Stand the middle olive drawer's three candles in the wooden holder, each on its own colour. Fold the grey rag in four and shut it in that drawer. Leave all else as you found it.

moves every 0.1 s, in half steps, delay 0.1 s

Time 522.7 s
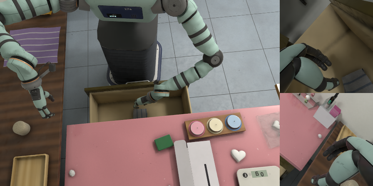C568 R405700318511599501509500400046t513510605i518568605m504568605e350664398 L491796355490599496595510529028t513481604i518441605m503440605e579725389

L566420534496478513500
L567432542494474515500
L563450551493472517500
L556470560491470518500
L550486563489470518500
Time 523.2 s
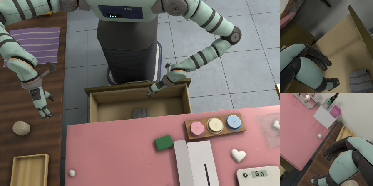C568 R406700318511599501509500400046t513510605i518568605m504568605e350664398 L507780367478597487582526550028t513481604i518441605m504440605e597718417

L547496566487470518500
L545504566486468516500
L545506568484468517500
L545506568484468515500
L545510568482468513500
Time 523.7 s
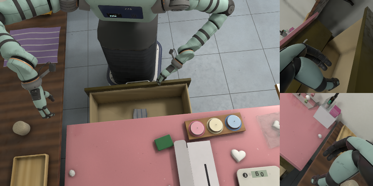C568 R406700318511599501509500400046t513510605i518568605m504568605e350664398 L518780384468589467559545566028t513481604i518441605m504440605e592719462

L542522564480470511500
L538536559480472513500
L527564544478480514500
L516588526476488514500
L508582513481494511500
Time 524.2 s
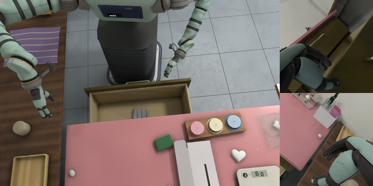C568 R405700318511599501509500400046t513510605i518568605m504568605e350664398 L526794396466575443538566565028t513481604i518441605m504440605e573725482

L503560506487498508500
L501532504
L500508502
hold
hold
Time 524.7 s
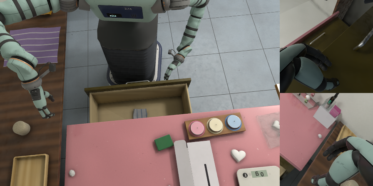C568 R406700318511599501509500400046t513510605i518568605m504568605e350664398 L526802397464570439535571561028t513481604i518441605m504440605e570731479

hold
hold
L500500500
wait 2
L502498502
hold
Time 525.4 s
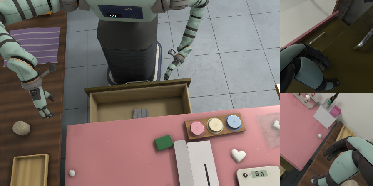C568 R405700318511599501509500400046t513510605i518568605m504568605e350664398 L527802397464571439535571561028t513481604i518441605m504440605e570731478

hold
L501496480t500495500i500504500m500505500
L501496457
L503496445i500504500m500505500
L506496432500500498500t500496500i500504500m499504500
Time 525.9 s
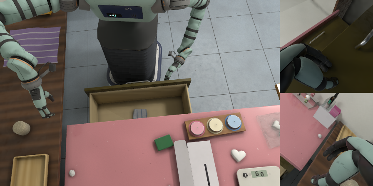C568 R405700318511599501509500400046t513510605i518568605m504568605e350664398 L527802391464570439535571561019t513477604i518444605m504446605e571734474

L507498416t500496500i500504500m499504500
L509498401500500500500t500496500i500504500m500504500
L510498397t500496500i500504500m500502501
L508496397t500496500i500504500m500502501
L508496397t500496500i500505500m499502501
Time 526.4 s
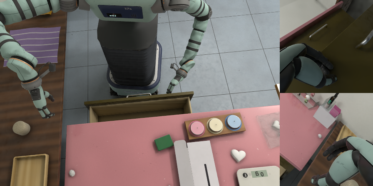C568 R405700318511599501509500400046t513510605i518568605m504568605e350664398 L529802367464570439536571560007t513472604i518450605m504454604e574742456

L508496397t500495500i500505500m499502501
L508496397t500495500i500505500m500502501
L511496399t500495500i500505500
L511496399t500497500i500503500m500497502
L509498401t501490496i499507497m500501500
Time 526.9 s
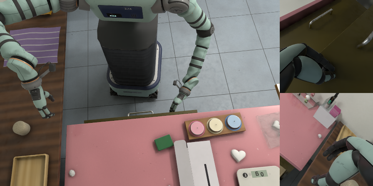C568 R406700318511599501509500400046t513510605i518568605m504568605e350664398 L532802339464570439536571561000t513466605i518456606m504460604e575746432

L506496412t501485494i499510496m500502499
L505496426t500494498i499504498m499500500
L505496444t500497499i499502499m500499501
L504496461
L504496471
